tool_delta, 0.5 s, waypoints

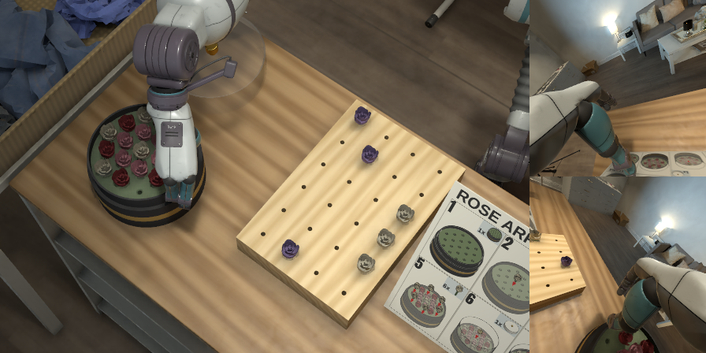R -169 1282 643, -2 100 0, -5 0 -100, 29, tips 21 24 154, 22 92 155, 9 54 93. L 387 1146 290, 0 100 0, 30 0 95, 119, tips 21 13 152, 30 -130 154, 6 -130 154. Camera 1441, -2 89 45, 100 3 0

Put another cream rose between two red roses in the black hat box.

R680560515499501452499t500500500i500500500m500500500 L500500500
